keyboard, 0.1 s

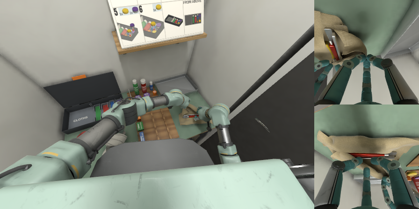R 291 672 378, -5 89 45, -91 -22 35, 24, tips 0 -20 147, 17 10 146, -17 10 147. L 210 651 465, 48 78 40, -71 7 70, 0, tips 0 8 148, 6 -5 149, -3 -1 147. Base. Head -5 55. Camera 1531, 0 82 57, 100 0 0

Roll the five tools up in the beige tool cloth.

L> z35
